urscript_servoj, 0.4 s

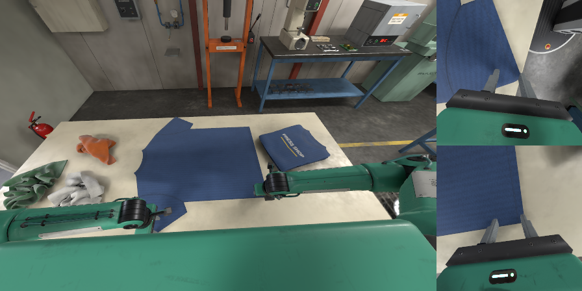R joints 59 55 -107 128 -145 70 -93, 376 -228 828, 20 -1 -98, 0 -100 1, 50. L joints 42 65 -97 136 37 -73 -8, 259 258 825, -1 0 -100, -100 0 1, 45. Torso joints 741. Base. Head -3 52. Camera 129 -3 1526, 62 -3 -78, -5 -100 0
servoj([1.0219, 0.9606, -1.8614, 2.2313, -2.5332, 1.2199, -1.6152]) # right
rq_move(138) # right
servoj([0.7246, 1.1260, -1.6958, 2.3729, 0.6474, -1.2704, -0.1474]) # left
rq_move(152) # left
set_torso([0.741])
set_base([0.000, 0.000, 0.0000])
set_head([-0.0505, 0.9001])

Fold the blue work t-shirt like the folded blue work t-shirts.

servoj([1.0160, 0.9581, -1.8634, 2.2242, -2.5397, 1.2146, -1.6142]) # right
servoj([0.7183, 1.1201, -1.6974, 2.3582, 0.6414, -1.2616, -0.1497]) # left
set_base([0.000, 0.000, -0.0001])
set_head([-0.0518, 0.8994])
